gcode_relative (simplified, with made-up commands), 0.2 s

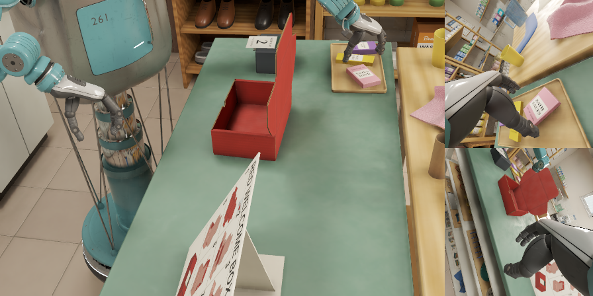R 423 -252 1030, 23 -11 -97, 42 91 0, 56, tips 15 11 124, 21 82 125, 4 82 125. L 551 516 944, -15 9 -98, -41 -91 -2, 90, tips 15 6 124, 21 -99 125, 4 -99 125. Base. Camera 1323 -623 1690, -62 49 -62, 66 75 -7

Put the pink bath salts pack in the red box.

T1 G91 G1 X0.0 Y0.0 Z0.0 A0.0 B0.0 C0.0 S56.2
T2 G91 G1 X3.0 Y0.6 Z-20.2 A0.0 B0.0 C0.0 S80.4
T2 M100 (thumb) 0.0 -5.0 0.0
T2 M100 (index) 0.0 5.0 0.0
T2 M100 (middle) 0.0 5.2 0.0
